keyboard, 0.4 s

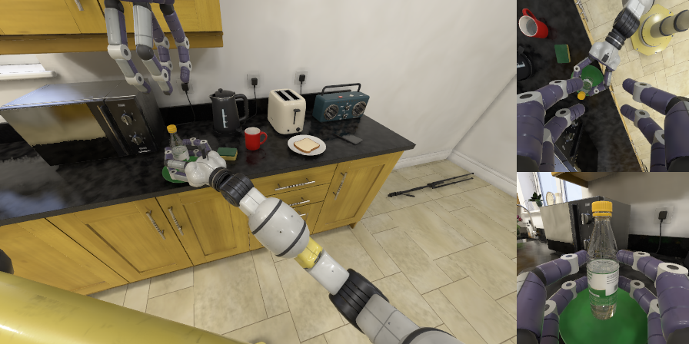R -328 436 626, -77 0 64, 64 0 77, 51, tips 30 -38 234, 29 38 234, -29 38 234, -29 -38 234. L -249 130 528, 0 100 0, -12 0 -99, 75, tips 29 50 234, 29 -50 234, -29 -51 234, -29 50 234. Camera 1450, 0 66 76, 100 0 0

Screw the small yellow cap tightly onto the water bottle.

R> d1 r1 z5 thumb 0 -24 7 index -1 31 9 middle -1 30 8 ring -1 -31 9
